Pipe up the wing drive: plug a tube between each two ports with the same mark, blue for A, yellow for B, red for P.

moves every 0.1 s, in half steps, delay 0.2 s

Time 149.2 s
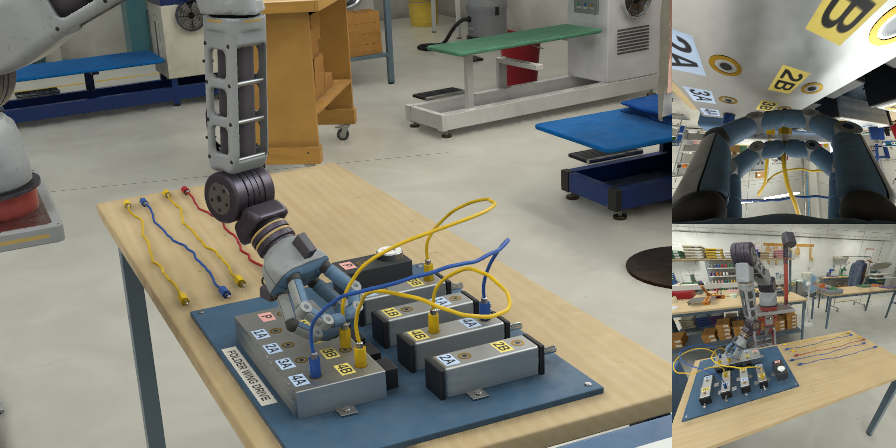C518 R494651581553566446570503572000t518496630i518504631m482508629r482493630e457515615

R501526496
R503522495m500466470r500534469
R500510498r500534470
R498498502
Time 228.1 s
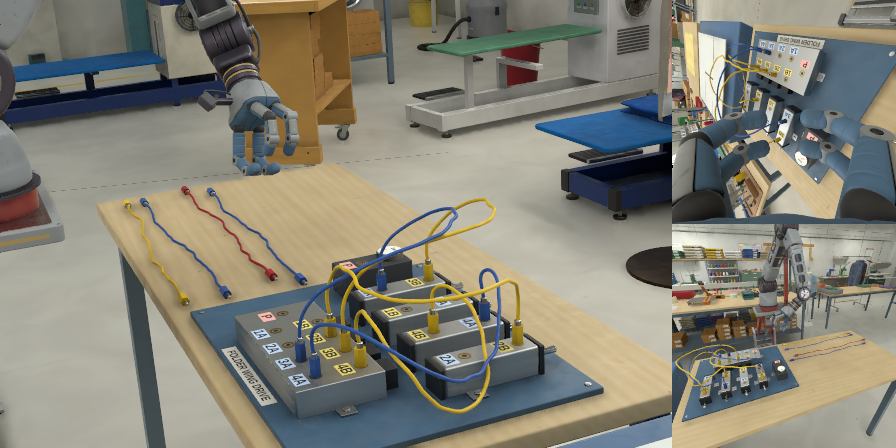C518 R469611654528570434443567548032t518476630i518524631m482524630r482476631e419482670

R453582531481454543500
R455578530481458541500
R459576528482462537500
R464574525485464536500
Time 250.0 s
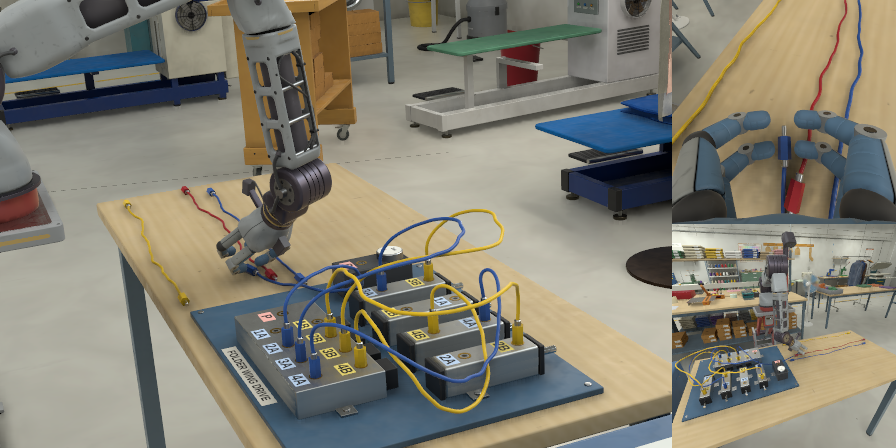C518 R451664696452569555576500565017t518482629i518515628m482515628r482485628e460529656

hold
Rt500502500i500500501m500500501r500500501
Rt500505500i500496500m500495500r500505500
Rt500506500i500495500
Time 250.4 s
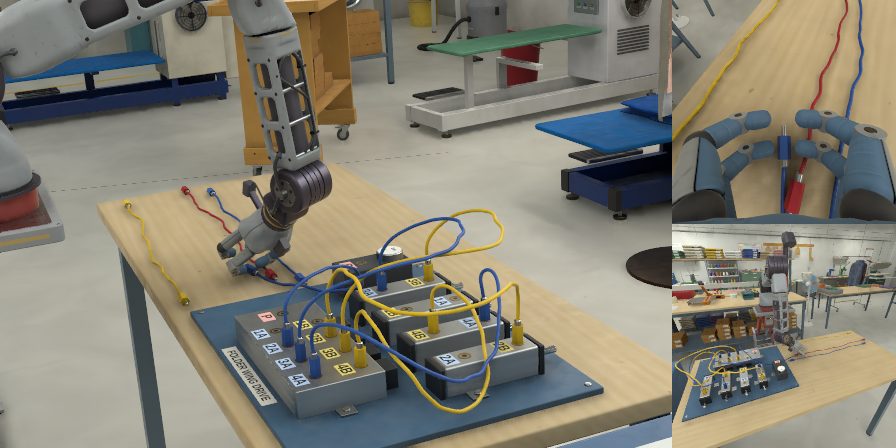C518 R451664696452569555576500565023t518480631i518520630m482520631r482481631e460529656

Rt500505500i500495500m500495500r500505500
Ri500495500m500495500r500505500
Rt500503500i500495500m500495500r500505500
Rt500503500i500495500m500499500r500501500
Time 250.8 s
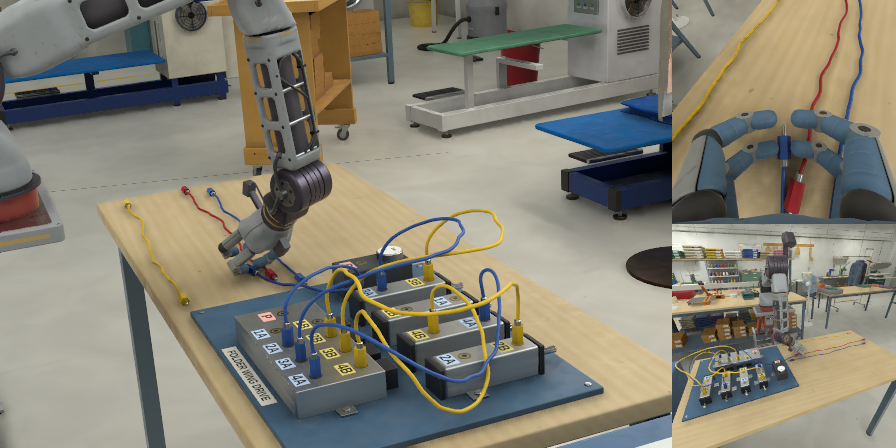C518 R451664696452569555576500565011t518487631i518514630m482514631r482486630e460529656

Rt500504500i500495500m500500499r500500499
Rt500504500i500495500
Rt500504500i500495500
Rt500504500
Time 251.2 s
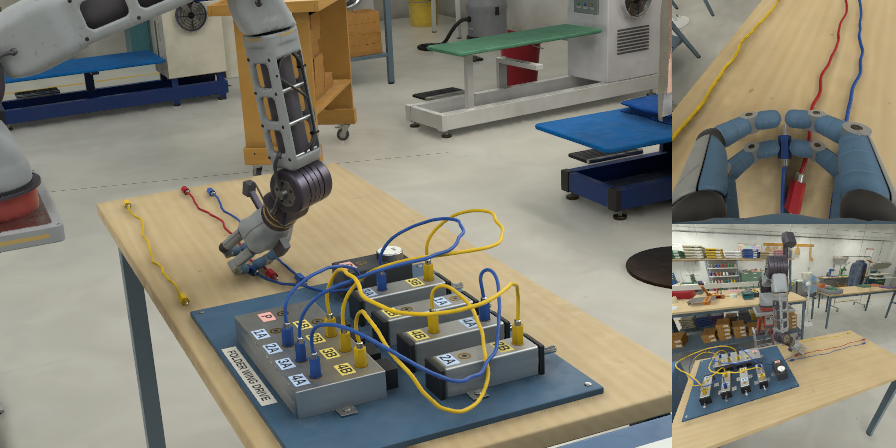C518 R451664696452569555576500565001t518491631i518508630m482514631r482487631e460529656

Rt500501498i500497498m500496498r500504498
Rt500503496i500493495m500492496r500508496
Rt500500498i500497497m500496498r500504498
Ri500498499
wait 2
R498484500
R495468495500498500500
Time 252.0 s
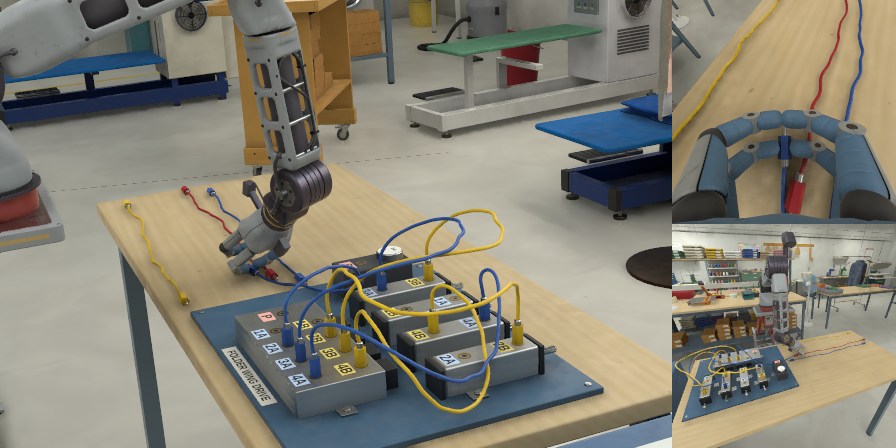C518 R451664696452569555576500565000t518492630i518505630m482514631r482487631e460529656

R481466484500494500500
R467476471500488500500
R455486462500484500500
R452494457500484500500
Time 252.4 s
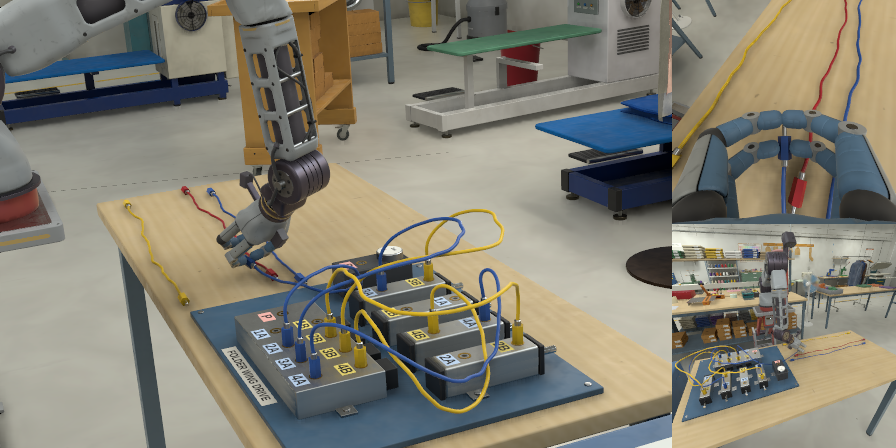C518 R449660695452569554575500567000t518492630i518505630m482514631r482487631e458524655

R455510462500486502500m500497499
R466522468500488502500
R481528482500492500500
R491526492
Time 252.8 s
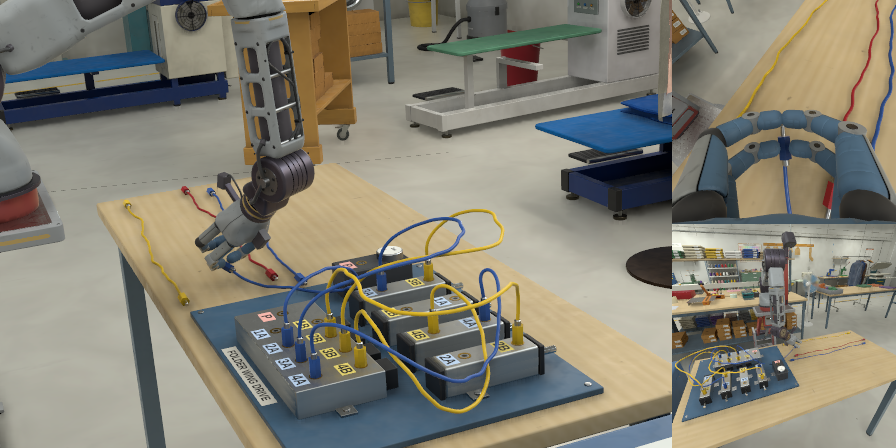C518 R440658687446569549567500574000t518492630i518505630m482513630r482488630e458522653

R498520500
hold
hold
R502500500
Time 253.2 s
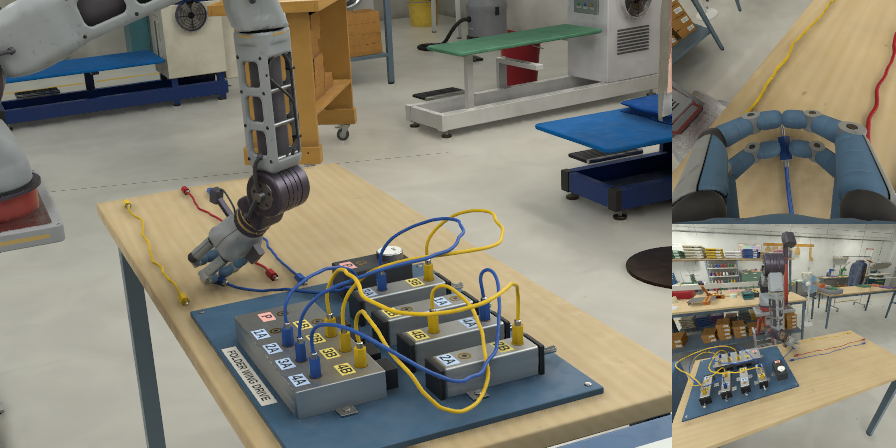C518 R437664684444569547565500576000t518492630i518505630m482513631r482488630e460527652

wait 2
Rr500502499
Rt500497500i500503500m500501499r500499500
R500498500t500490501i500512501m500507500r500493500
Rt500486501i500518501m500511500r500489501
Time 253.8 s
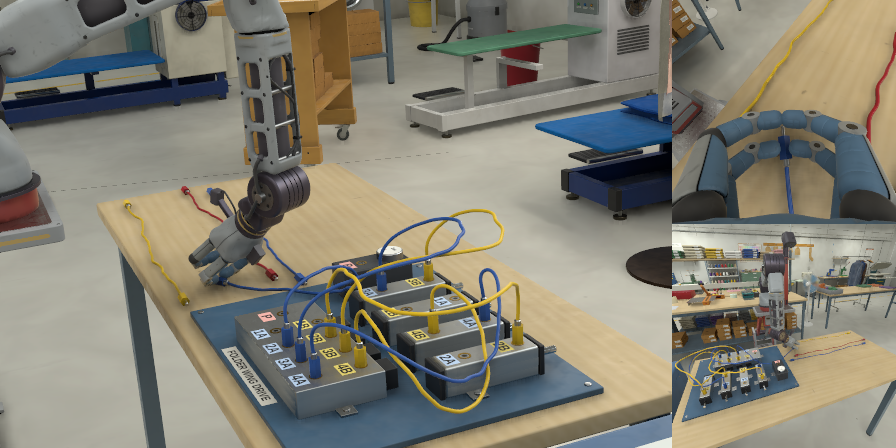C518 R437664684445569547565500576000t518491630i518506630m482513630r482488630e460527652

Rt500488501r500490501
Ri500509500
Rr500497500
hold
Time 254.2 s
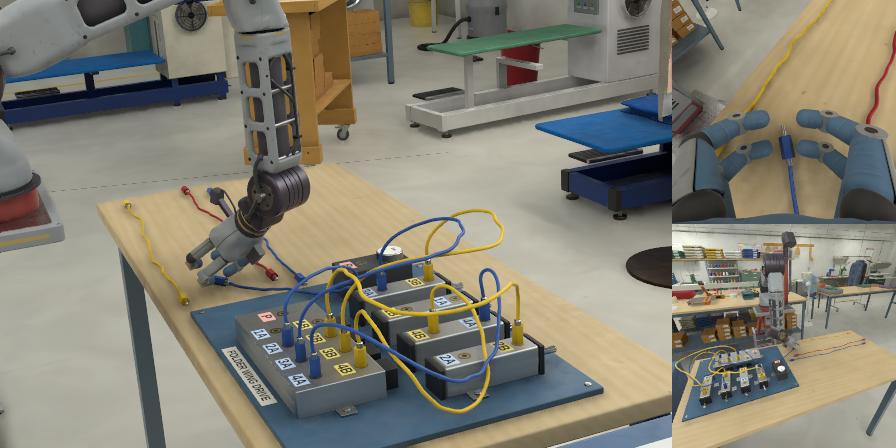C518 R437664684445569547565500576030t518477631i518522631m482523630r482477631e460526652

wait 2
Rt500500499
R500498500
R500496500
R500490500
R500484500
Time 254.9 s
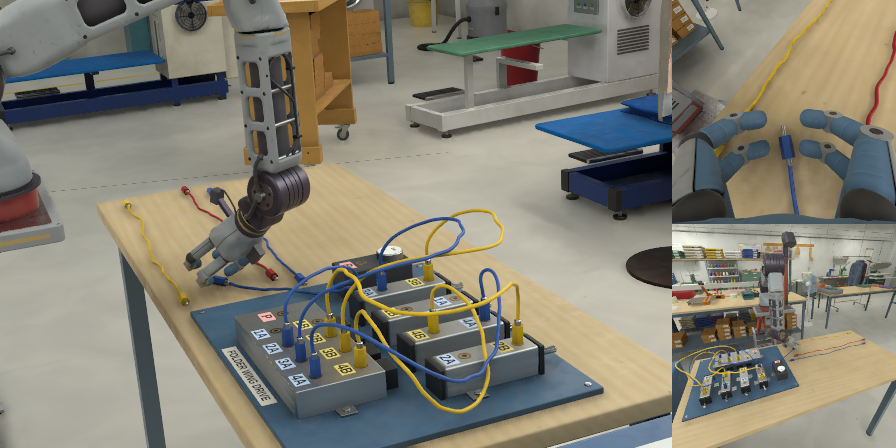C518 R437663684445569547565500576032t518476630i518524631m482524630r482476631e460526652

R500480500
R500478498
R513484488
R524492481
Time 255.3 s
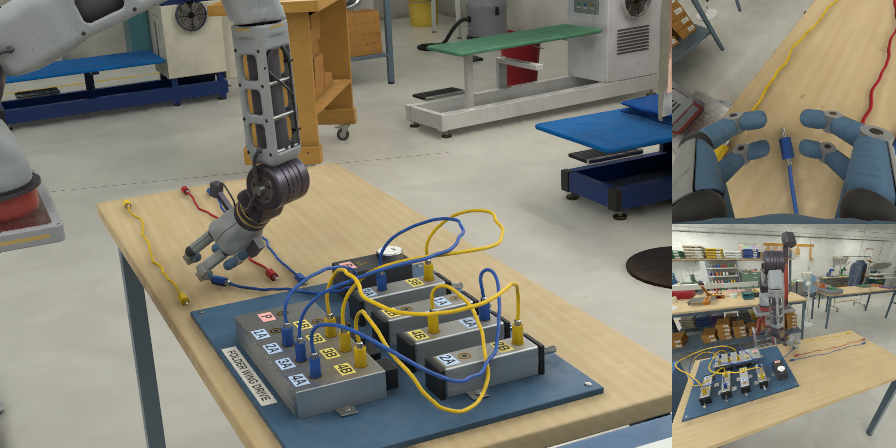C518 R437660684445569547565500576032t518476630i518524631m482524630r482476631e459524652

R529498477
R522498482
R513500488
hold
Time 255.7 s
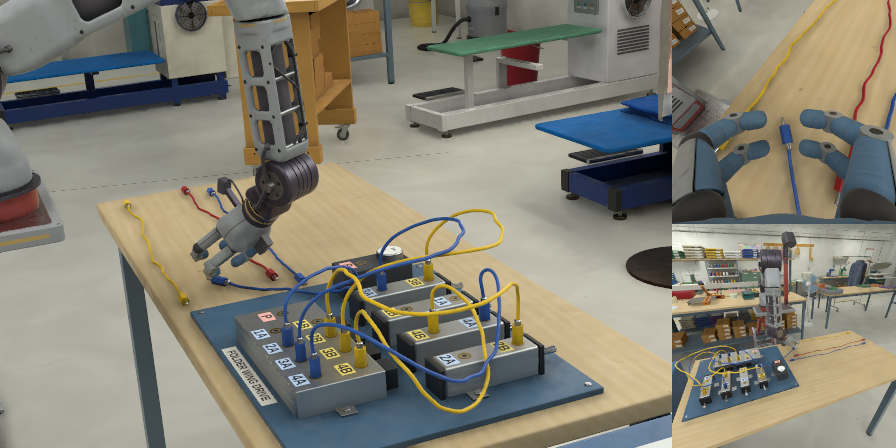C518 R441658681445569547565500576032t518476630i518524631m482524630r482476631e459522649

R500500500
hold
R500500500500498500500t500502500i500498500m500498500r500502500
R502506502500490500500t500505500i500495500m500495500r500505500
R505510505500482500500i500495500r500505500
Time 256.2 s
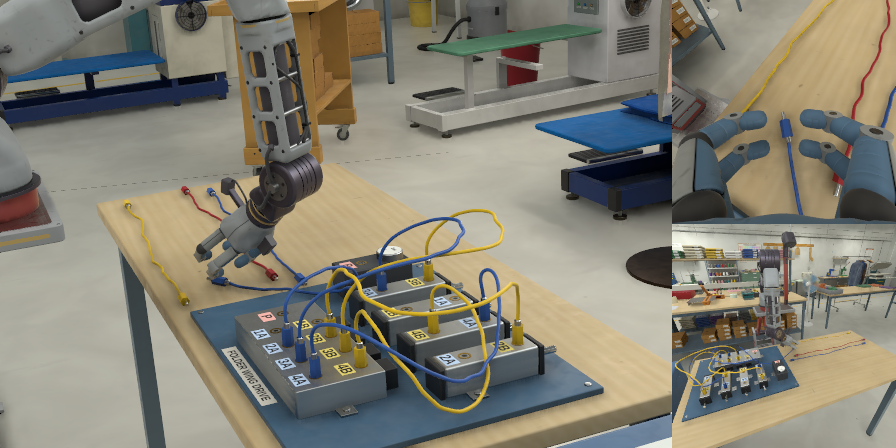C518 R442658680444569547564500577031t518476630i518524631m482523630r482476631e460522647

R507514507500478502500i500495500m500495500r500505500
R505514505500478502500t500502501i500495500m500495500r500505500
R504520503500486502500t500502500i500495500m500495500r500505500
R502524500500494500500t500503500i500495500m500495500r500505500
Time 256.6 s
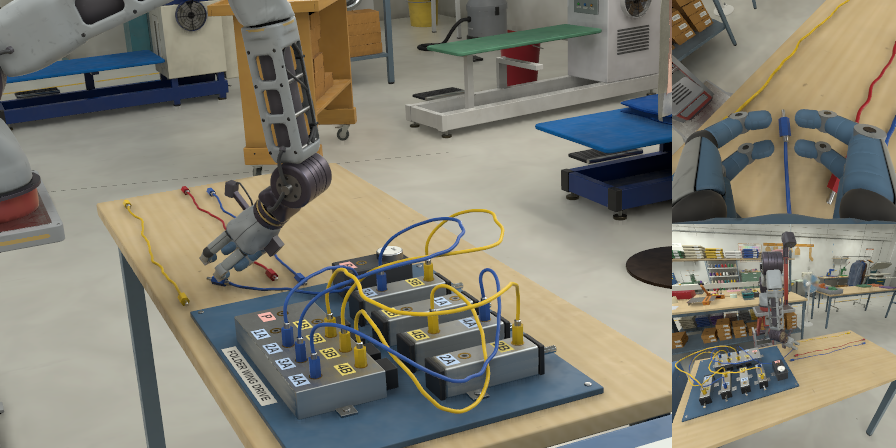C518 R443661681438568539553500585020t518481630i518517631m482517630r482482631e460526651

R500526500t500504500i500495500m500495500r500505500
R500520500t500504500i500495500m500495500r500505500
R500512500t500504500i500495500m500495500r500505500
Rt500504500i500495500m500495500r500505500
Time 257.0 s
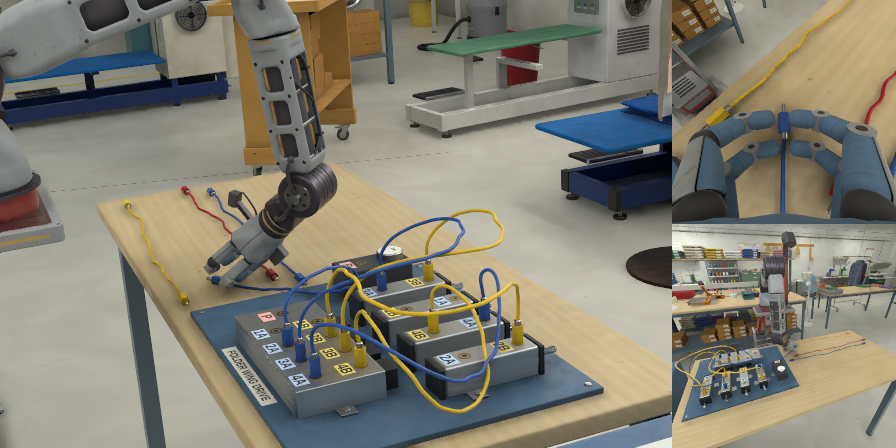C518 R443666681437568537551501586010t518485631i518511631m482511631r482488631e462531653

Rt500504500i500495500m500495500r500505500
Rt500504500i500495500m500495500r500505500
Rt500505500i500495500m500494499r500506499
Rt500505500i500495500m500498499r500502499
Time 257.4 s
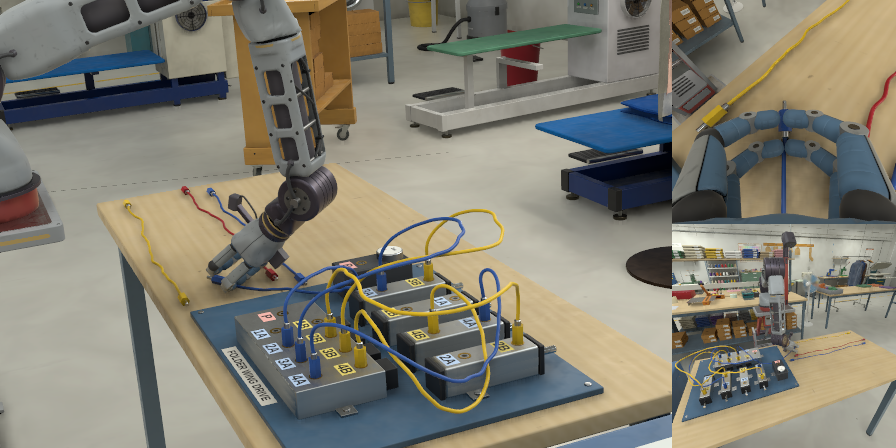C518 R443666681437568537551500586000t518490631i518506631m482508632r482492632e462531653

Rt500505499i500495499
Rt500506499
R500500500
R500490500t500506499
R500476500t500505496i500492495m500494496r500507496
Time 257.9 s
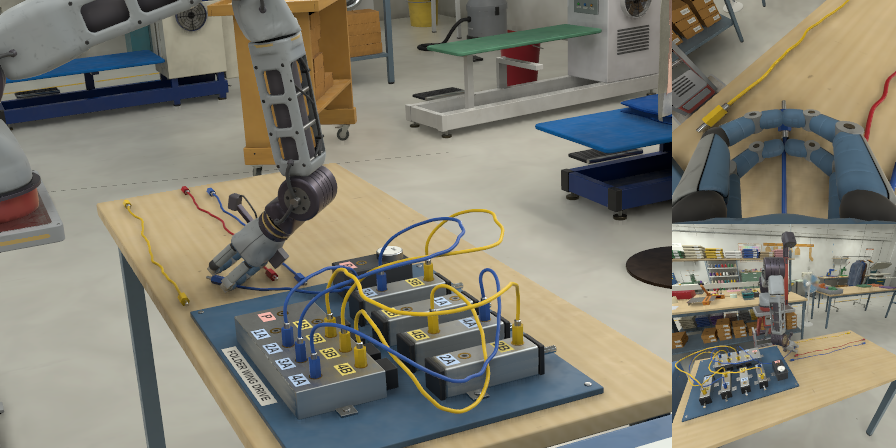C518 R443666681437568537551500586000t518493633i518505633m482508632r482492632e462531653

R500450498t500513489i500479484m500482487r500519487
R506426493498500500500t500520481i500469471m500471475r500530474
R516406471496502497500t500525475i500464460m500465464r500535463
R529400447493504494500t500524477r500535464
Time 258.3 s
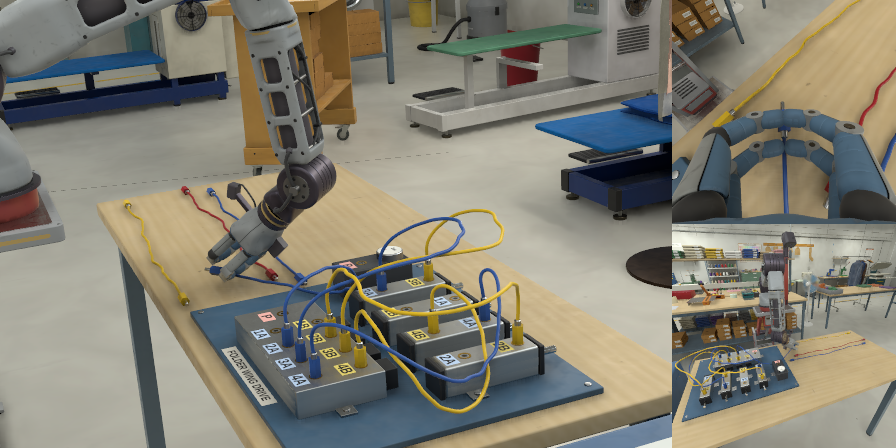C518 R443659680437568537551501586000t518495631i518505632m482508631r482492632e460526652

R540400425491506492500t500524477i500464462m500465465
R546406416489508492500
R547408410489508492500
R549408410490508490500
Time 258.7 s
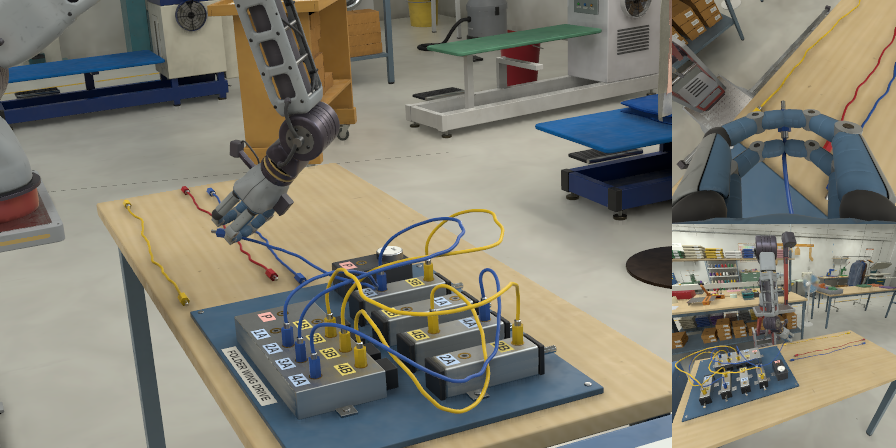C518 R451636666443574535555503584000t518496631i518505631m482508631r482493631e450503639

R550408408490506490500
R550410408488508489500
R549410410488508489500
R549408410490508490500
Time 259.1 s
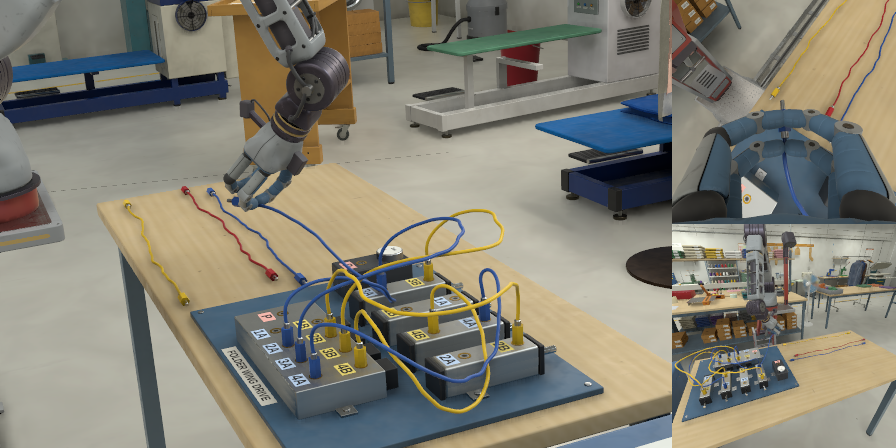C518 R460620649449580533559504580000t518496631i518505631m482508631r482493631e442492630

R551410408490508490500
R550414406490510490500
R550416406490510490500
R553418403490510490500
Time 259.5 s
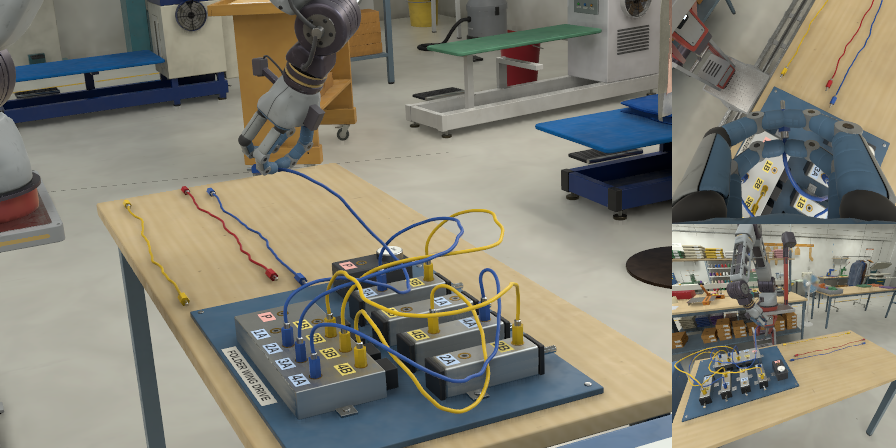C518 R471601630458586530565505576000t518496631i518505631m482508631r482493631e432482621

R555422401490510490500
R555426399490510488500
R556432397490510488500
R558434396490512488500
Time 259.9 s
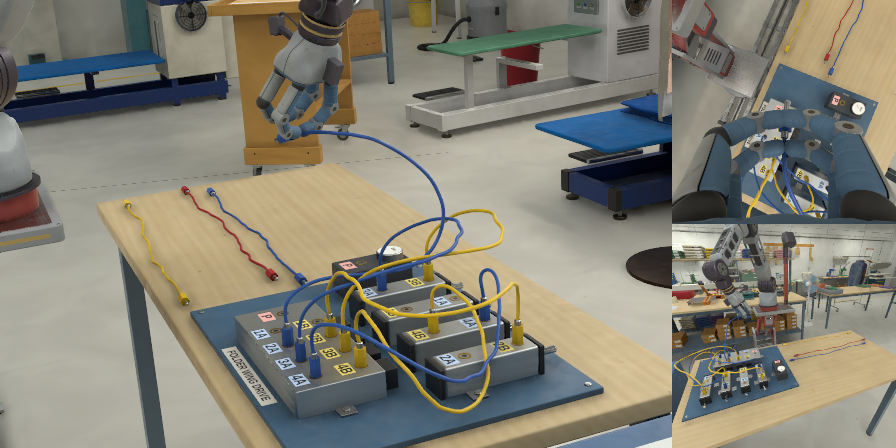C518 R482585610467590527571505571000t518496631i518505631m482508631r482493631e425477614

R559438394490512488500
R559440394491512486500
R561442392491512486500
R565450393489512485500
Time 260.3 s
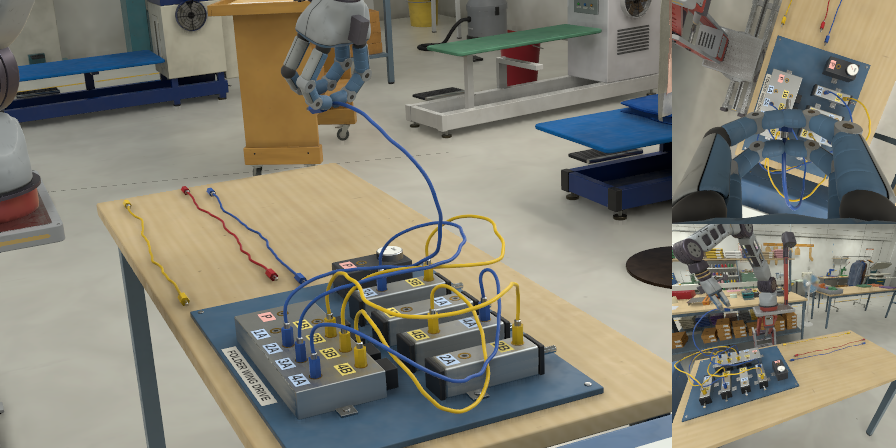C518 R494571588477595523577502564000t518496631i518505631m482508631r482493631e425479606

R570488406481510482500
R573530425476508479500
R572576456470506477500
R566606477468504477500
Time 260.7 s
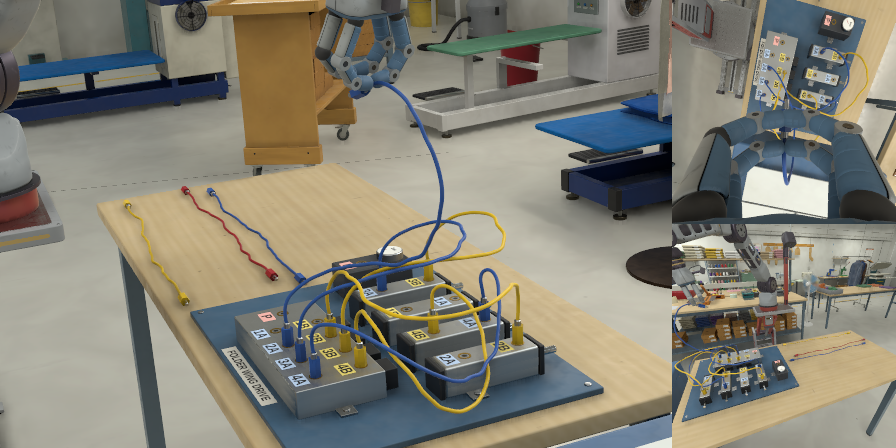C518 R508565567490598515582500558000t518496631i518505631m482507631r482493631e429484598

R562622496466504479500
R560628498466502479500
R558628504466502479500
R553626503466502479500
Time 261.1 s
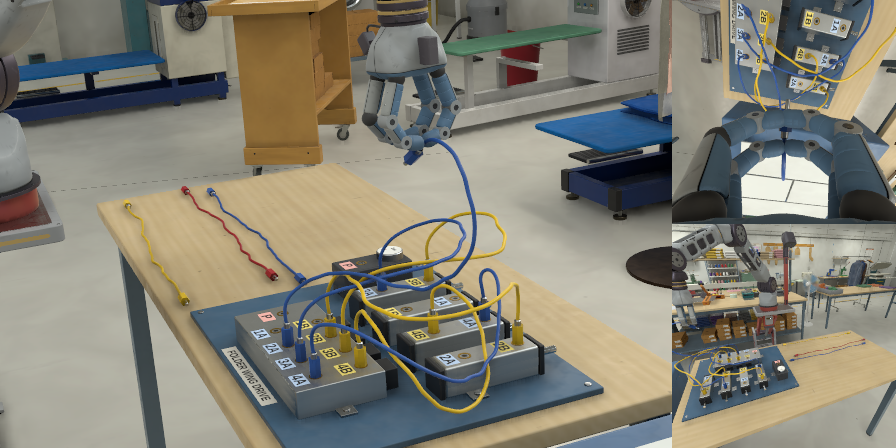C518 R522586561505600493584500555000t518496631i518505631m482507631r482493631e435490598

R541620508466502479500
R530612514466502479500
R516594520470500479500
R505578524475500483500
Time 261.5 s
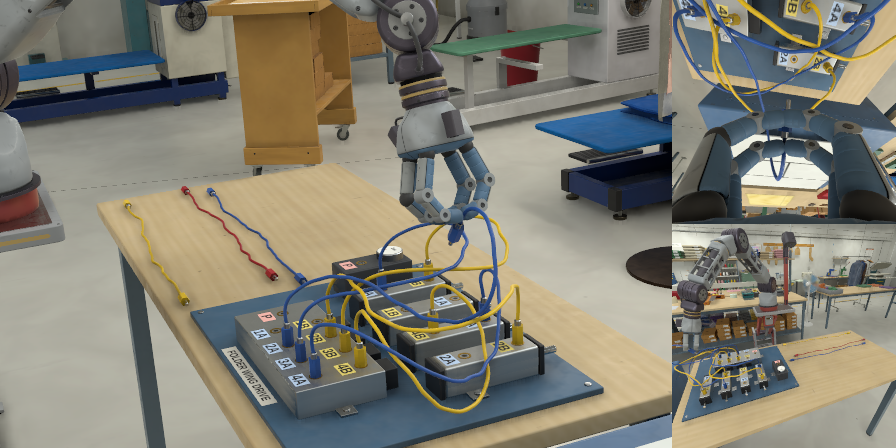C518 R532610560518594469585501553000t518496631i518505631m482507631r482493631e444499602

R497566524479500485500
R496560522480500488500
R494556519480500488500
R494554519479502485500
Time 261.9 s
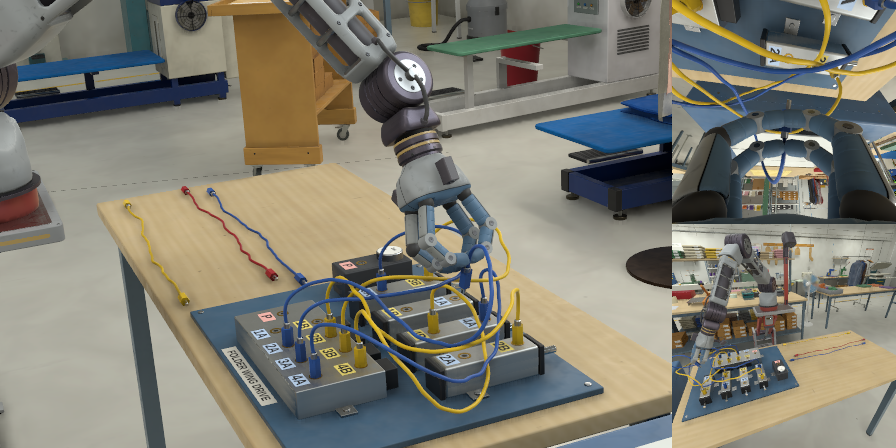C518 R533627564528583452585501552000t518496631i518505631m482507631r482493631e451506609

R494562521477502483500
R494564521477502483500
R496554518480500486500
R497536514486500489500
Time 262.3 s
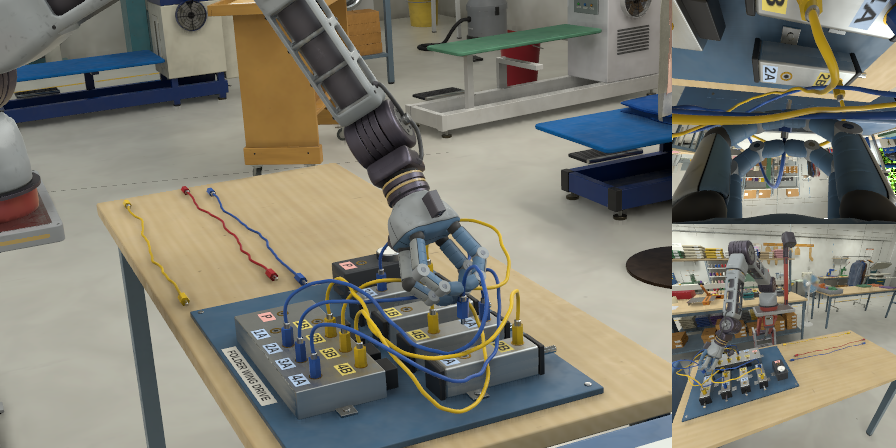C518 R532637568535573441586501551000t518496631i518505631m482507631r482493631e456512613

R498518508491500494500
R499508504
hold
hold
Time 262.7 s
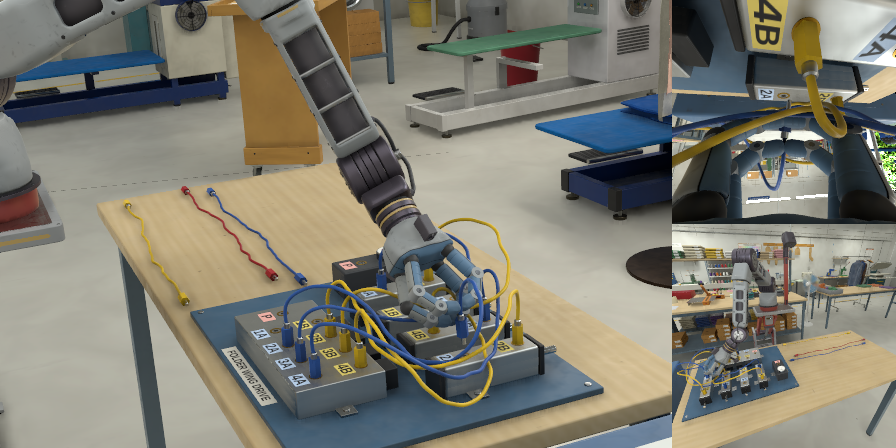C518 R532644570539565435586500551000t518496631i518505631m482507631r482493631e460521616

hold
hold
hold
R497508487
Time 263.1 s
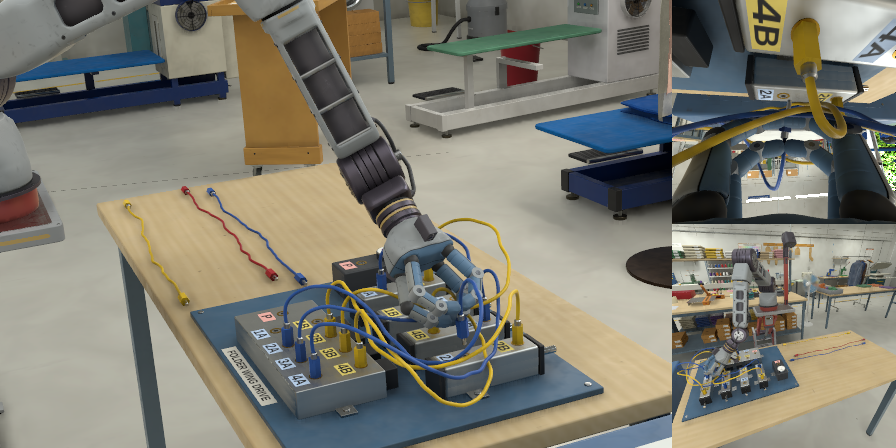C518 R532644570539565435586500551000t518496631i518505631m482507631r482493631e460521617

R494516478
R496518479
R500514490
R501512496
